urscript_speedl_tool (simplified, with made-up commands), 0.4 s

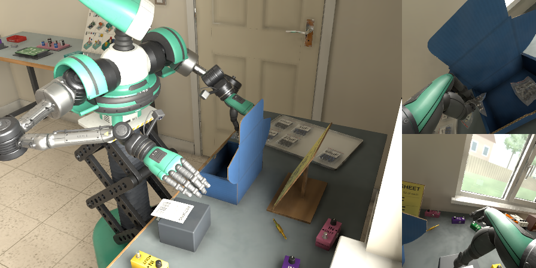R -47 610 813, 57 82 -1, 54 -38 -75, 96, tips 15 -12 123, 21 106 124, 4 106 125, -13 107 122, -28 104 102. L 122 659 1154, 9 99 -5, -87 10 49, 0, tips 13 -32 124, 21 -46 124, 4 -47 126, -13 -47 122, -28 -49 109. Base. Camera 1598, -2 49 87, 100 4 0

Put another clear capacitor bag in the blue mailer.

right: speedl(in_tool([0.000, 0.000, 0.000, 0.00, 0.00, 0.00]), a=5)
right: rq_move(0)
right: set_thumb([0.000, 0.000, 0.000])
right: set_index([0.000, 0.000, 0.000])
right: set_middle([0.000, 0.000, 0.000])
right: set_ring([0.000, 0.000, 0.000])
right: set_little([0.000, 0.000, 0.000])
left: speedl(in_tool([0.139, 0.002, 0.103, 0.07, 0.02, 0.02]), a=5)
left: rq_move(255)
left: set_thumb([0.000, 0.000, 0.000])
left: set_index([0.000, 0.000, 0.000])
left: set_middle([0.000, 0.000, 0.000])
left: set_ring([0.000, 0.000, 0.000])
left: set_little([0.000, 0.000, 0.000])
set_base([0.000, 0.000, 0.000])
